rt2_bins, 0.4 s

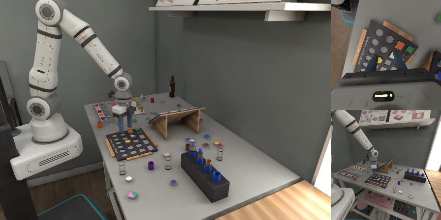R 320 -251 64, -1 2 -100, 97 24 0, 47. Base. Camera -196 -1058 567, 63 66 -40, 72 -69 1

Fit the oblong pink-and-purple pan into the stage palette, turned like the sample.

0 163 194 143 138 131 143 145 128 128 128
